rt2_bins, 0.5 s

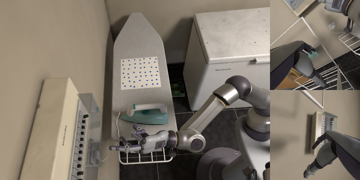R 748 -58 1239, 78 -61 -15, 57 61 55, 106, tips 17 -12 136, 24 74 138, 6 158 122, -11 25 77. L 510 212 1186, 0 0 -100, -100 0 0, 106, tips 17 12 136, 28 -115 137, 6 -116 138, -18 -116 134. Camera 699 226 1973, -1 -55 -84, -99 12 -7

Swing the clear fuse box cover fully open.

0 160 119 155 81 122 117 0 128 128 128 128 128 128 128 128 128 128 128 128 128 128 128 128 128 128 0 128 128 128 128 128 128 128 128 128 128 128 128
